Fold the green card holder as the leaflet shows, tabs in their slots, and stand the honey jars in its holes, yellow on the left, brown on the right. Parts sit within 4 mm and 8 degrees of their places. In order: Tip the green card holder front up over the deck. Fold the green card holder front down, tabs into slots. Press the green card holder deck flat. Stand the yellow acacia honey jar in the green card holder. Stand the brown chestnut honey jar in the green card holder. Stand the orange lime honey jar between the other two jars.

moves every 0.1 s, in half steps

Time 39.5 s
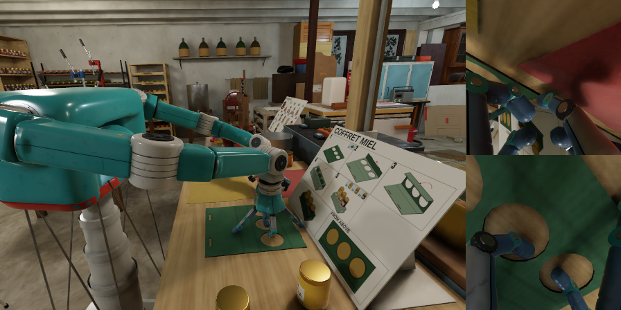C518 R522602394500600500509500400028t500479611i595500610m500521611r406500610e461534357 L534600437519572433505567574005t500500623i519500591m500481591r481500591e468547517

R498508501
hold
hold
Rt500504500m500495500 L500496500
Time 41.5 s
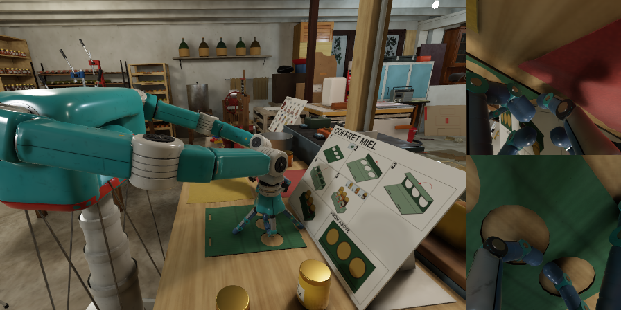C518 R522603395500600500509500400006t500490610i594500611m500509610r405500610e461535357 L535599437519572433505567574005t500500623i519500591m500481591r481500591e468547517

Ri498500502
hold
R497496500
R497490500
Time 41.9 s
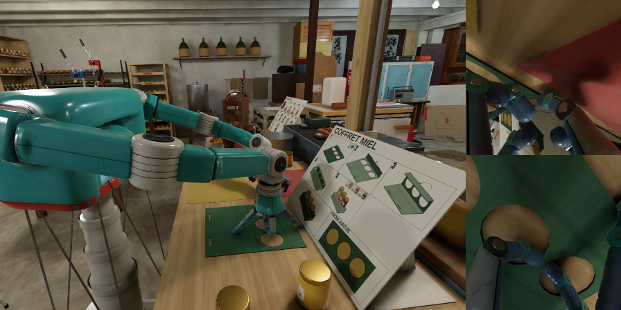C518 R522603395499600500509500400006t500490610i593500611m500509610r406500610e461535357 L535600437519572433505567574005t500500623i519500591m500481591r481500591e468547517

R497484500
R499480498t500503498m500494497r502500502 L498496501
R497480500t500504497i498500501m500493496r502500502
R498482501t500505497r502500502
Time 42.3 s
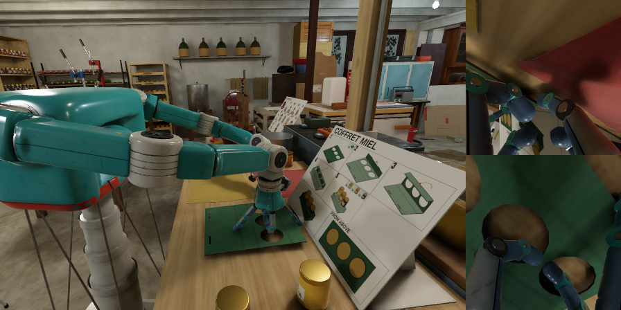C518 R521599394500600500509500400006t500490611i591500613m500509611r408500612e462533356 L535599437519572433505567574005t500500623i519500591m500481591r481500591e468547517

R498482501t500506496i498500501m500492494r502500502 L498498494
R497482500i495500503m500491494r502500502 L500498484
R497486500t500507495i494500504m500490493 L501498476
L500498474
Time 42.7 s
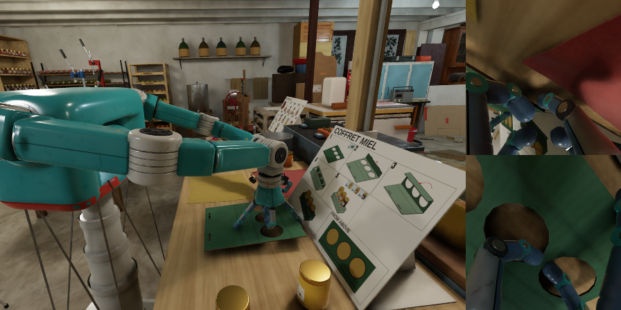C518 R521597394500600500509500400006t500490611i589500614m500509611r411500614e462531355 L535600433518572433505567574005t500500623i519500591m500481591r481500591e469547514

Rt500508494i495500503m500488492r502500501 L501498476
Rt500509493i494500504m500487491r502500502 L502498478502498499500
Rm500487490r503500502 L499498483
Rt500508494m500489493r505500503
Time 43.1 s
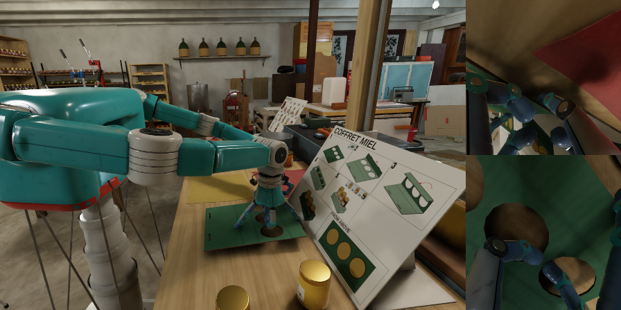C518 R521597394500600500509500400005t500490611i588500615m500509611r413500616e462531355 L535600429519572434505567574006t500501623i519500590m500481591r481500591e470547510

Rt500509493m500488491
Rr505500503
Rt500508493m500489492r506500503 Li500500501
Rt500504497i497500502m500494496r503500502 L499498498
